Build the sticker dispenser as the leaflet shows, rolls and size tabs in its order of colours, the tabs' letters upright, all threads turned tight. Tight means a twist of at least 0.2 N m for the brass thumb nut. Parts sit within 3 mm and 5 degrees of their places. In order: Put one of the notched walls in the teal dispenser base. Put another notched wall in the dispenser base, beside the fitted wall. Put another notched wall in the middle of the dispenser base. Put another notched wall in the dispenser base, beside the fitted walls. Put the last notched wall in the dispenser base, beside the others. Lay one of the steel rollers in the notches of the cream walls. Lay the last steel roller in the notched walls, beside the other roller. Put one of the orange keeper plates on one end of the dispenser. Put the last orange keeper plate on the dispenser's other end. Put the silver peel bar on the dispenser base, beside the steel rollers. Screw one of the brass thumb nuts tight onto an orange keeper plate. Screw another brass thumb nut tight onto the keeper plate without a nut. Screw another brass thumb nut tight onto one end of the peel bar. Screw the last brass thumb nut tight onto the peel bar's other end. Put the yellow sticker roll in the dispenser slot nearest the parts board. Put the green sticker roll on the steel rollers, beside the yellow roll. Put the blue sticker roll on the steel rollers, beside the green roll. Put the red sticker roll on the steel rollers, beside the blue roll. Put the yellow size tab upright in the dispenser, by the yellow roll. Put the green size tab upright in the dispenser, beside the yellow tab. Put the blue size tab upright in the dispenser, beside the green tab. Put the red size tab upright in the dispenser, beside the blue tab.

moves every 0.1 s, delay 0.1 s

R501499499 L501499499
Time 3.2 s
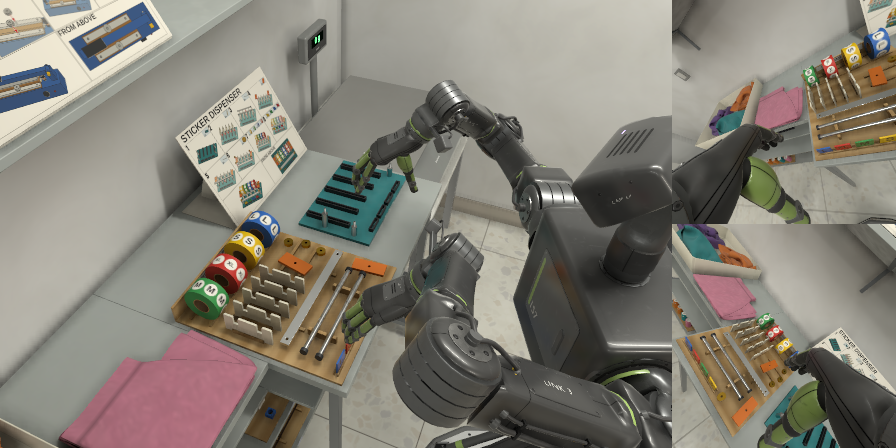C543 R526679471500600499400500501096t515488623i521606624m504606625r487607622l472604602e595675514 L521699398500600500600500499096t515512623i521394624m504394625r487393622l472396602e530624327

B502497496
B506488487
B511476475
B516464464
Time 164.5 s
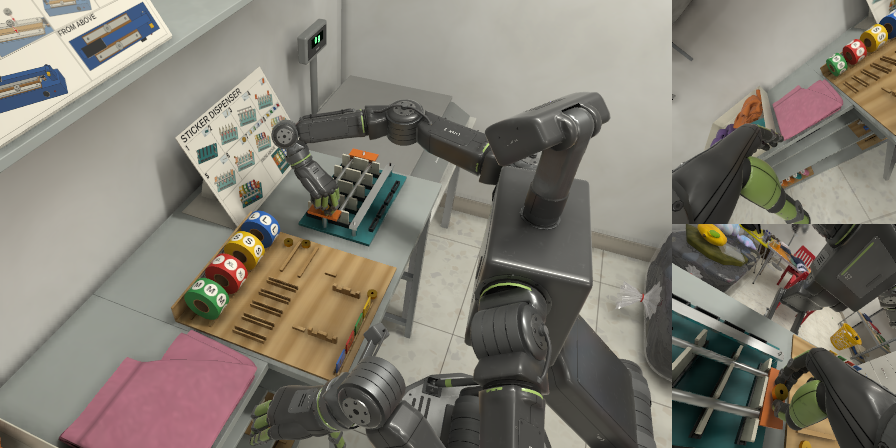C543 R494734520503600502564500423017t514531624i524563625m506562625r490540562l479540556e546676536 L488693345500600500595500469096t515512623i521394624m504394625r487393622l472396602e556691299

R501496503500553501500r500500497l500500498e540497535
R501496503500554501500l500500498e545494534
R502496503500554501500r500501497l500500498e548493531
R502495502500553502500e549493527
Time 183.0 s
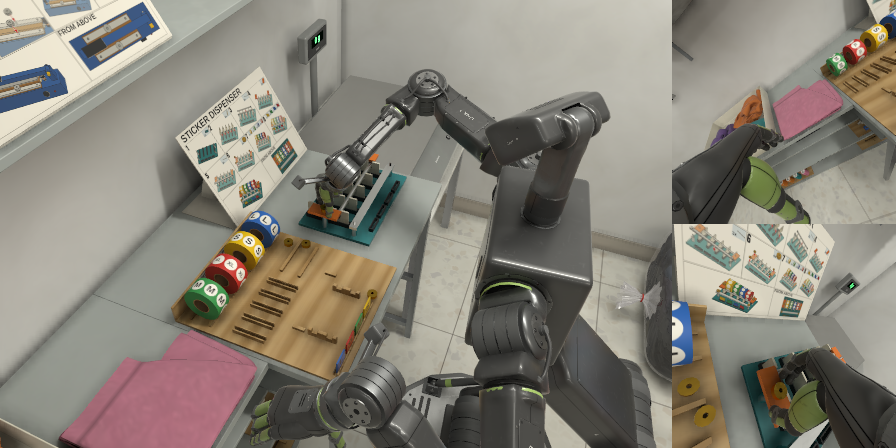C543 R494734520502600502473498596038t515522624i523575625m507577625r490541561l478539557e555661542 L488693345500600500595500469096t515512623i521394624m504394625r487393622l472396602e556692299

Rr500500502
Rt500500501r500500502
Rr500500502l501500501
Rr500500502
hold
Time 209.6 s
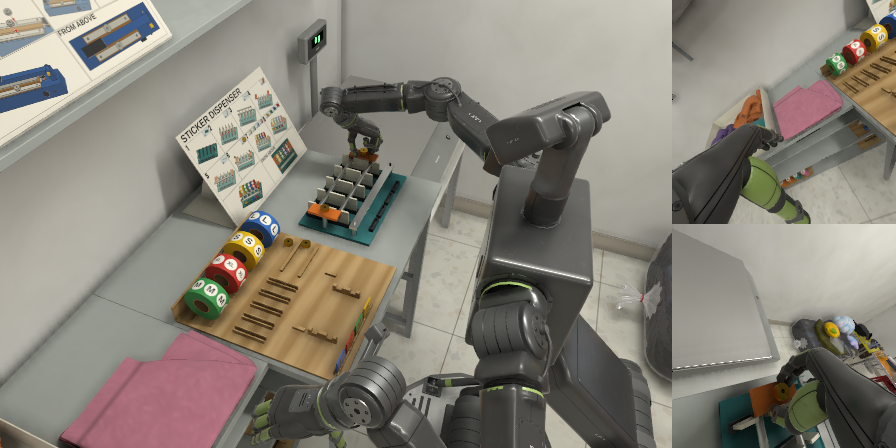C543 R522734584503600500593497537035t515522624i524572625m506571625r490540562l479539555e567671551 L488693345500600500595500469096t515512623i521394624m504394625r487393622l472396602e556692299

R502498497500484500500t501506500i500498500m500499500l500500503
R502495498501471500500t501512498i500495499m500496499r500501499l500501499e523490509
R502494499500457500500t501513497i499493499m500494499r500500497e534489512
R502495500499449500500m500495499r500500497l501500497e541492513
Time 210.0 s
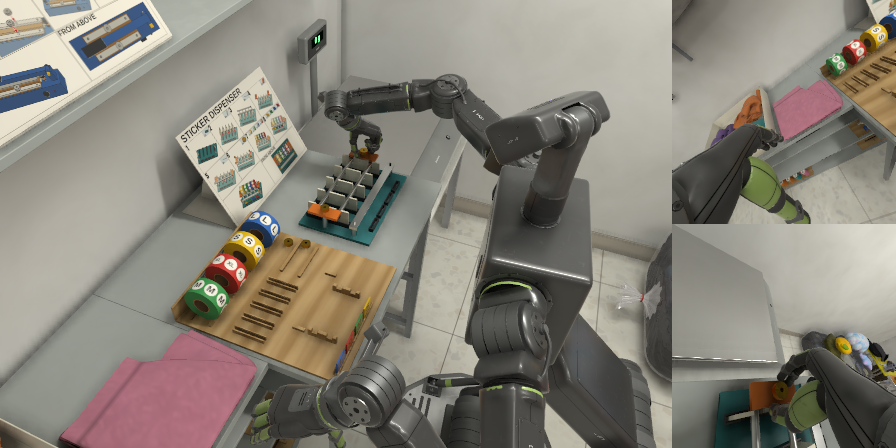C543 R522733583503600501575497566026t516529623i524570624m506569624r490540564l479539558e577668555 L488693345500600500595500469096t515512623i521394624m504394625r487393622l472396602e556692299

R501496500499448500500t499495501i500502501m500502501r500500502l500500502e545496511
R501497500499448501500t499499501i500501501m500501501r500500501l500500501
R501497500500448501500t499498501m500502501r500501499l500501499
R501497500500449501500t500495501r500500502l500500501
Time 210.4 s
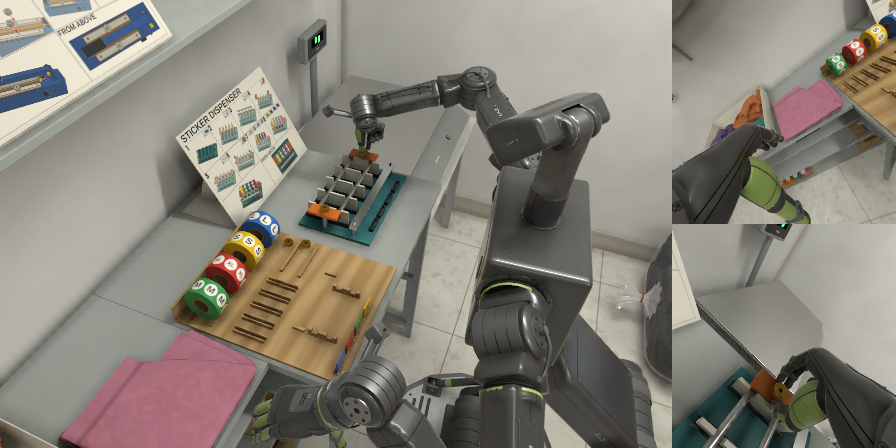C543 R523732583503600500505500600024t515530623i523569625m506569625r490540564l479539558e598669559 L488693345500600500595500469096t515512623i521394624m504394625r487393622l472396602e555692299

R501498500500448500500i501500500r500500502
R500498501500450501500
R500498501499455501500r500500501
R500498502499458501500
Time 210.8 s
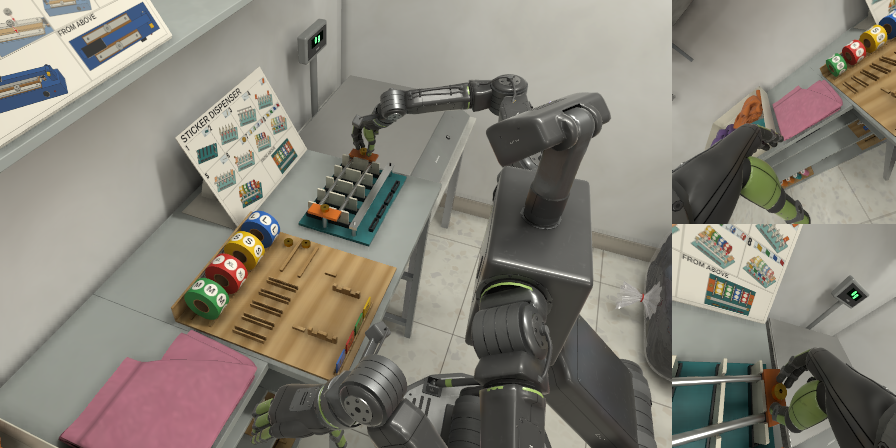C543 R523732583504600500428503569029t515525624i524569625m506569625r490540566l478539559e615675559 L488692345500600500595500469096t515512623i521394624m504394625r487393622l472396602e556692299

R500499502499461501500
R500499502499463501500e503499499
R500499503500463500500
R499500502500463500500
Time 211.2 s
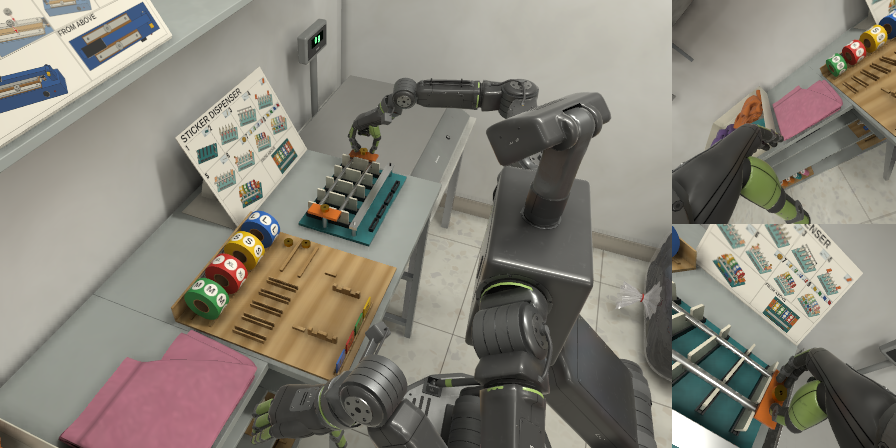C543 R523732583504600500403504524029t515525624i524569625m506569625r490540566l478539559e616675559 L488692345500600500595500469096t515512623i521394624m504394625r487393622l472396602e556692299

R499501502500463500500
R499501501500461501500
R499503500500456501500
R499503500499456501500t500505500i500495500m500495500
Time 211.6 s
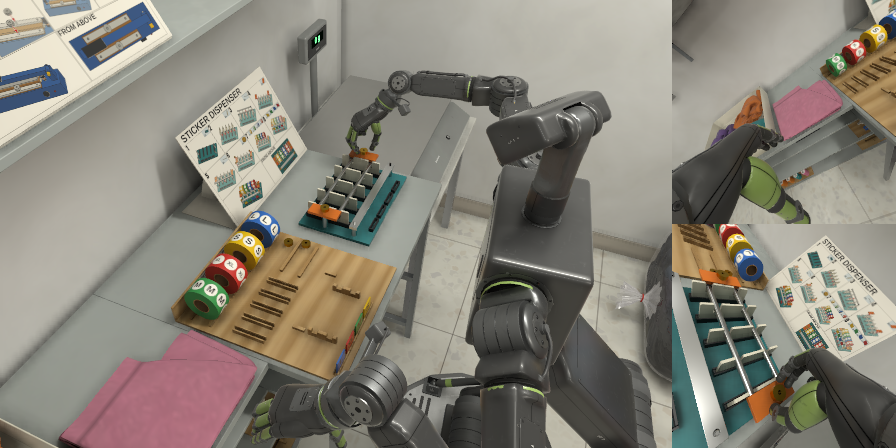C543 R523733584504600500409503458029t515525624i524569625m506569625r490540566l478539559e605674560 L488692345500600500595500469096t515512623i521394624m504394625r487393622l472396602e556692299

R498503500499463500500
R499502500500473500500t500505500i500495500m500495500
R500501500500486500500t500504500i500495500m500495500
Rt500500499i499499500m501500500
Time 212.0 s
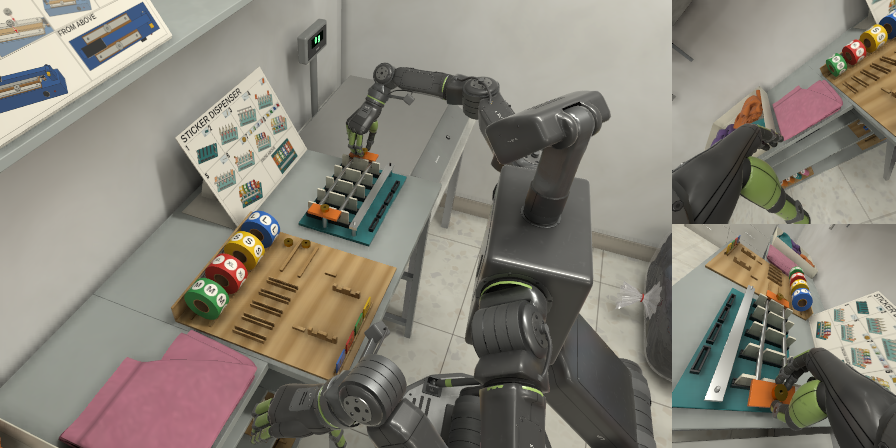C543 R523734584503600499434501425020t515529624i524564625m506564625r490540566l478539559e591675559 L488693345500600500595500469096t515512623i521394624m504394625r487393622l472396602e556692299

Rt500504498i499498499m500499499r500500499
Rt500508497i499496498m500498498r500500497l500500498
Rt501510497i499494498m499496498l501500497
Rt501508499i499495499r500500497
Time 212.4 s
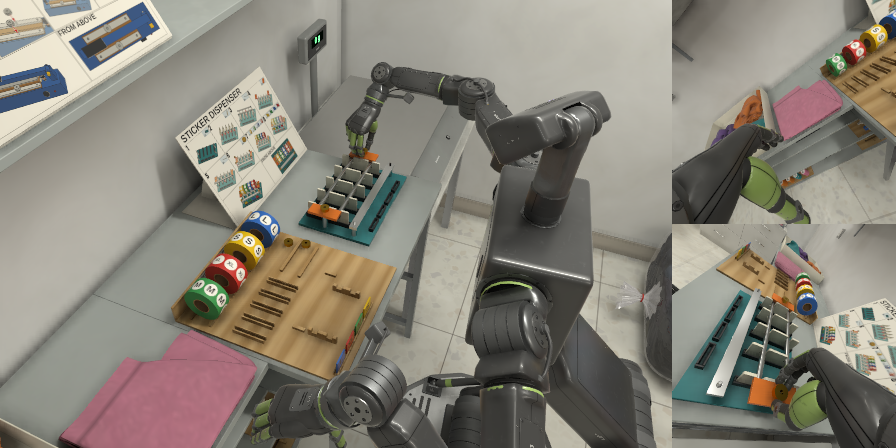C543 R523734584503600499434502425017t515531623i524564625m506563624r490540564l479539557e591675559 L488693345500600500595500469096t515512623i521394624m504394625r487393622l472396602e556692299

R501498499501508500500t501505499i499496499m500498499r500500497l501501498
R501498499501519500500m500499500r500500497l501501498
R501498500500530500500t501506499r500500497l500500498
R502498500500541500500t502507498m500498499r500500497l500500498
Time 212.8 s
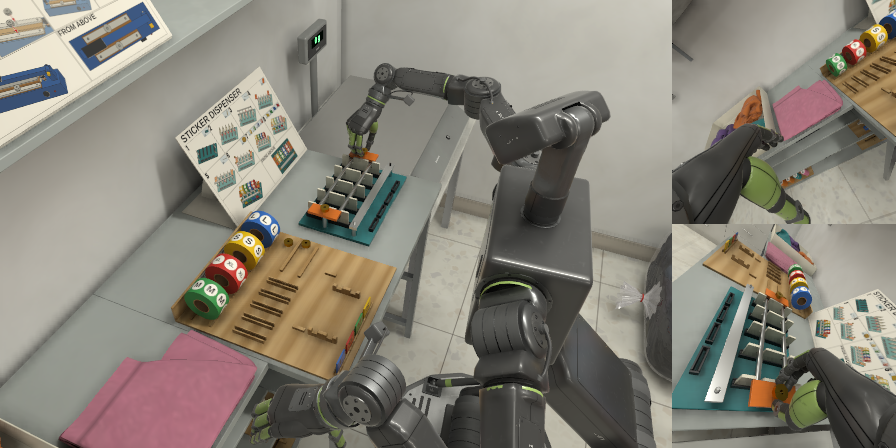C543 R523734584504600500417503445018t514531624i523564625m506563625r490540560l479540555e600675560 L488693345500600500595500469096t515512623i521394624m504394625r487393622l472396602e556692299

R502497499501544500500t502508498i500495499m500497499l500500498
R501497498501541501500t502508498m500496499r500501498l500501498
R501497498500538501500i499493498m500494498l500501498
R501497497500536500500t503508498r499501498
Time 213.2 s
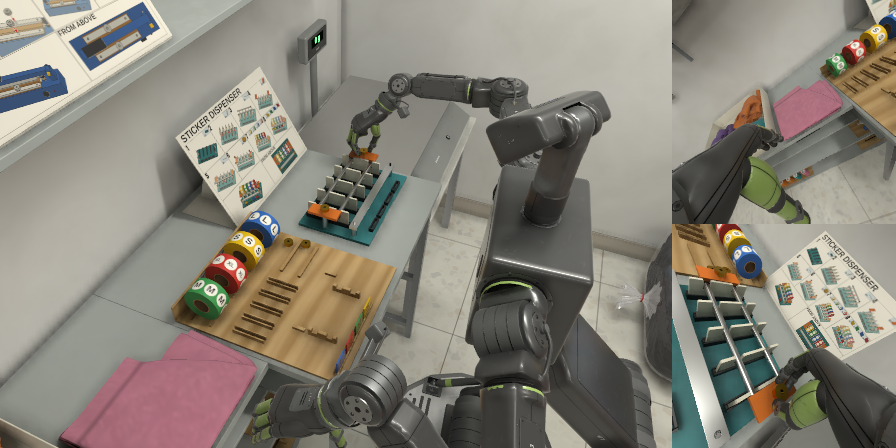C543 R523734584504600500400504498017t514532623i524564625m506564625r491541558l479540552e615676559 L488692345500600500595500469096t515512623i521394624m504394625r487393622l472396602e556692299

R500498497500536500500r499501499l500501499
R500498497500536500500i499493498
R500498497500538500500
R500498497501540499500r500502499
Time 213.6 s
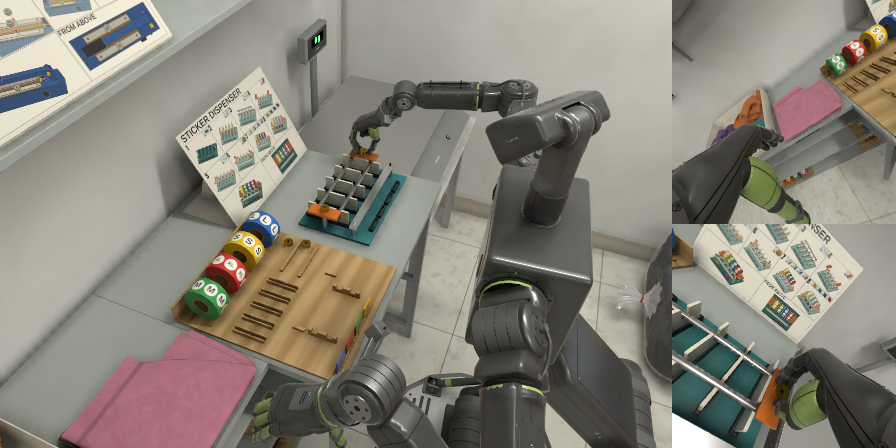C543 R523734584503600499418503558017t514532623i524564625m506564625r490541557l478542551e617676559 L488692345500600500595500469096t515512623i521394624m504394625r487393622l472396602e556692299

R500498496501543499500e478493503 Le500499500
R499499496500548499500e467490503
R499499497500552499500e458491502
R499500497500552498500
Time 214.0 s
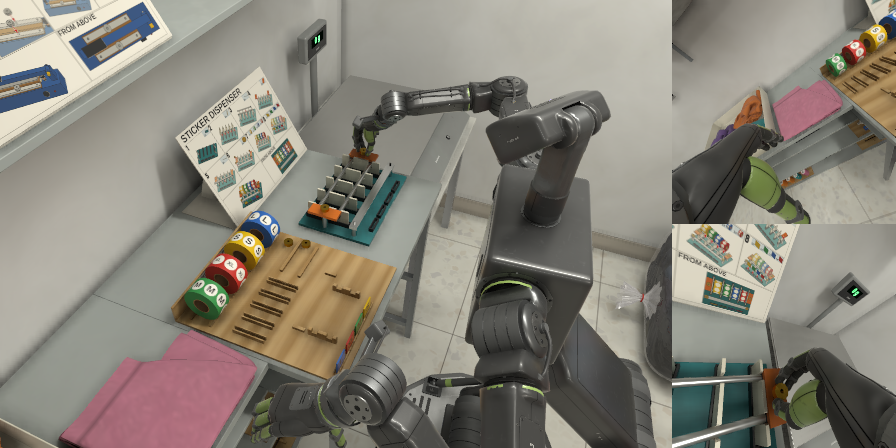C543 R523734584502600500467501594017t514532623i524565625m506564625r490543556l478542551e604673560 L488692345500600500595500469096t515512623i521394624m504394625r487393622l472396602e556691299

R499500497500552498500e450493496
R499500497500553498500
R499501498500553498500
R500501498500553499500e452500487
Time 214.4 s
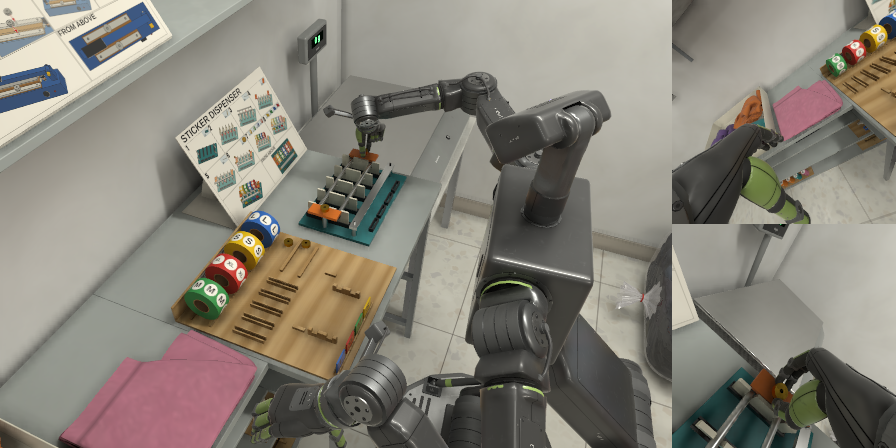C543 R523733583502600500545499589017t515532623i524565625m506563625r490543556l478542551e583672557 L488693345500600500595500469096t515512623i521394624m504394625r487393622l472396602e556691299

R500501498500549499500
R500501498500539499500
R500501498499525499500t501505499i499495499m500497499
R501501499499513499500t500501500i500499500m500499500
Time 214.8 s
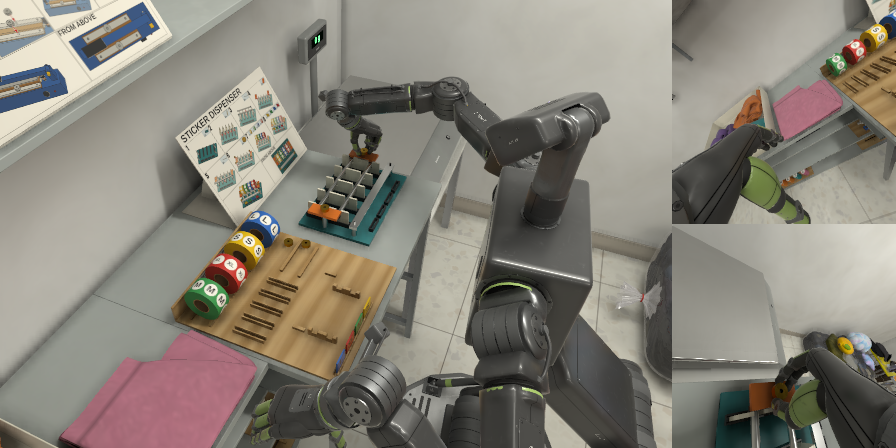C543 R522733583502600502590497544016t516532624i524564625m506562624r490543556l478542551e570673553 L488693345500600500595500469096t515512623i521394624m504394625r487393622l472396602e556692299

R501501499499500499500t500498500i500502500m500502500
R501500498499486499500t500497500i500504500m500504500
R501498499500472500500t500496500i500504500m500505500
R501496500500459500500t500497500
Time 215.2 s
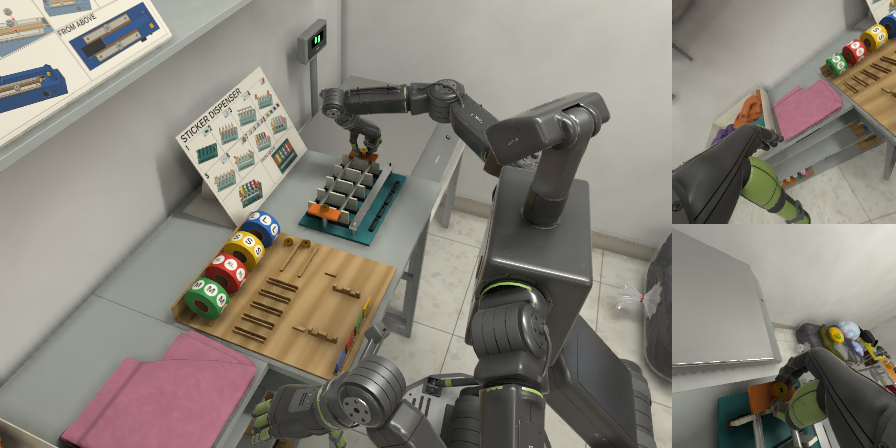C543 R522733583503600501586497552022t516529624i524568626m506565624r490543556l478542551e574673554 L488693345500600500595500469096t515512623i521394624m504394625r487393622l472396602e556692299

R501495500499451500500e538491512
R502496500499449500500t500498500m500501500r500498504l500498502
R502497500500448500500i499500500r500499503l501497503
R501498500500448500500t500498501m500501501r500498507l500498505
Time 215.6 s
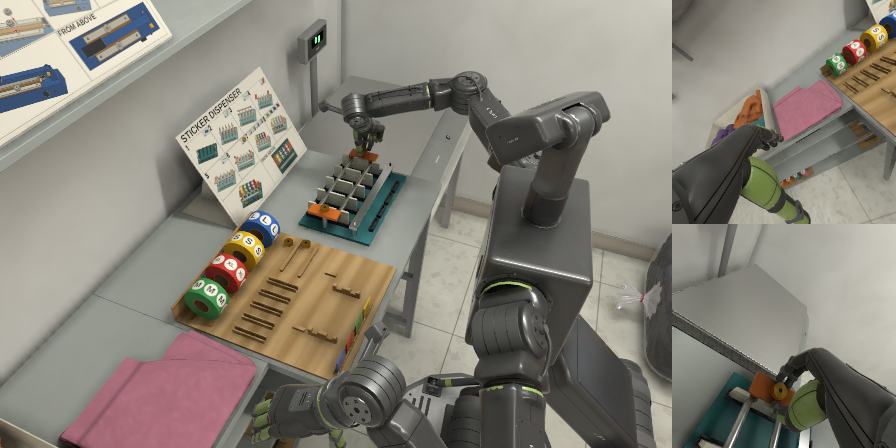C543 R523732583503600500528499596027t516527624i525569626m506568625r490542558l478540552e592671559 L488693345500600500595500469096t515512623i521394624m504394625r487393622l472396602e556692299

R500497500499448501500
R501498500499448501500r500500503l501499503
R501498501500450501500r500500502l501500502
R500499501500454501500r500500502l501500502
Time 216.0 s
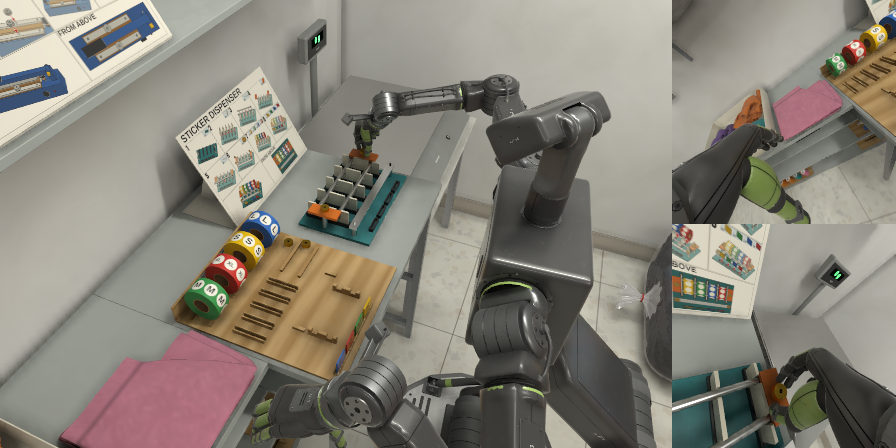C543 R523732583504600500451502587029t515525625i524569626m506569626r490541563l479538557e611675560 L488693345500600500595500469096t515512623i521394624m504394625r487393622l472396602e556692299

R500499501500457501500
R500499502499460501500
R500499503499463501500l500500501
R499499503499464501500
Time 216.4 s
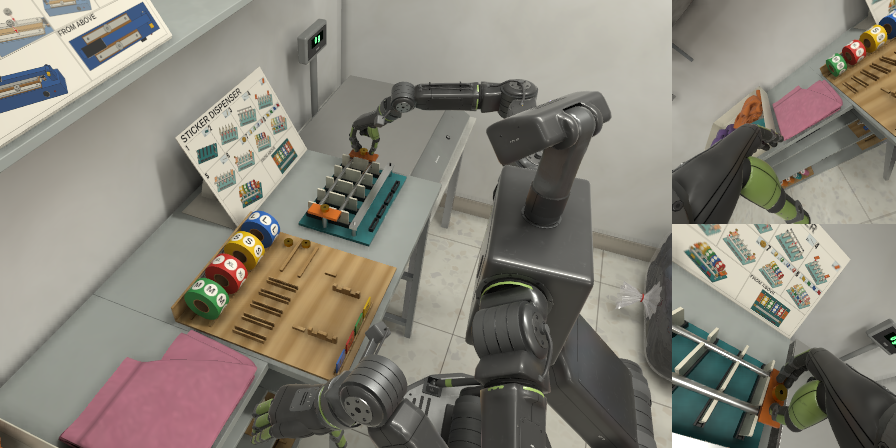C543 R523733583504600500406503533029t515525625i524569626m506569626r490541565l479539559e617676559 L488693345500600500595500469096t515512623i521394624m504394625r487393622l472396602e556692299

R499500502499464500500r500499501
R499500501500463500500e482494502 Le500499500
R499501501500462500500
R499501502500458501500
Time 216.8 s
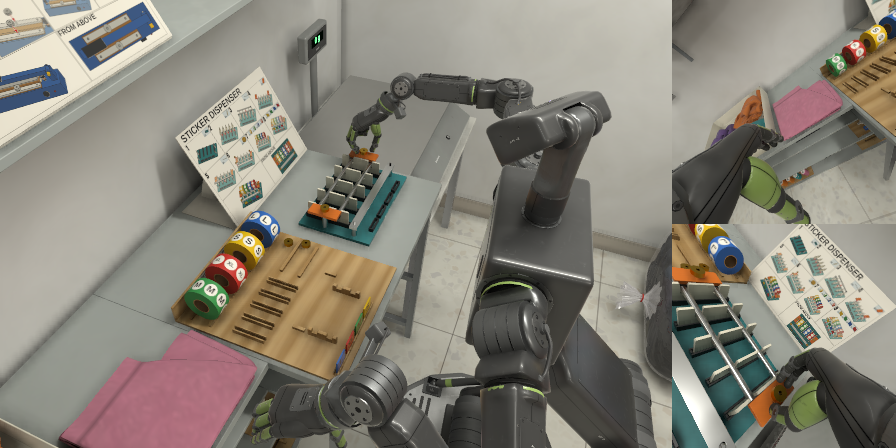C543 R523733584504600500401504484029t515525625i524569626m506569626r490540566l479539559e610674560 L488692345500600500595500469096t515512623i521394624m504394625r487393622l472396602e556691299

R499504500500456501500t500506500i500494500m500494500
R499503500500462501500
R499503500500471500500t499506500i500494500m500494500
R500501499500483500500t500501499i500498499m500499499
